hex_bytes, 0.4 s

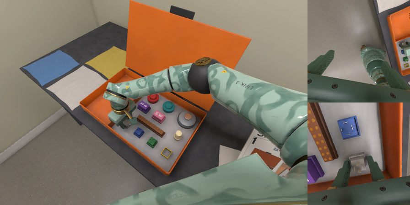R -126 590 309, 0 100 0, -60 0 -80, 40. L -463 218 193, 0 100 0, 96 0 30, 110. Base. Head -17 54. Camera 619, 0 81 58, 100 0 0

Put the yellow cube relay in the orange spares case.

8057F7747800800800A2C800800800800800800000800800800800800
